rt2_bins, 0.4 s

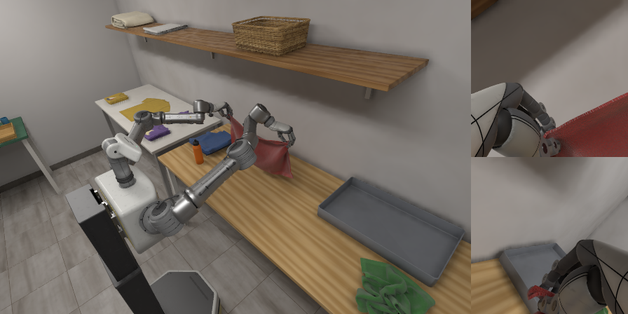R 841 -184 352, 10 -18 -98, 45 -87 21, 3, tips 18 44 134, 26 63 136, 6 64 136, -11 56 132. L 850 314 351, 47 -6 -88, -88 10 -47, 0, tips 18 -46 133, 24 -61 134, 5 -54 136, -11 -52 131. Base. Camera -89 -928 1131, 49 65 -58, 75 -66 -9

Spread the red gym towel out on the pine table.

0 127 122 97 128 128 128 255 128 128 128 128 128 128 128 128 128 128 128 128 127 129 98 128 128 128 255 128 128 128 128 128 128 128 128 128 128 128 128 128 128 128
